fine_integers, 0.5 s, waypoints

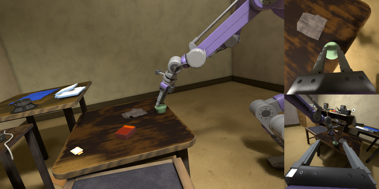R 431 -244 250, 62 77 -17, 78 -62 7, 80. L 697 -28 54, 44 -28 -85, -54 -84 0, 32. Camera 613 852 363, 19 -94 -27, -98 -15 -16
43093,-24375,25032,-18435,-9625,-15977,8000,69653,-2787,5371,27694,-8091,7764,3243

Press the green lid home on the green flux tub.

43099,-24372,25029,-18435,-9624,-15976,8000,69663,-2802,3384,27698,-8083,7765,3243
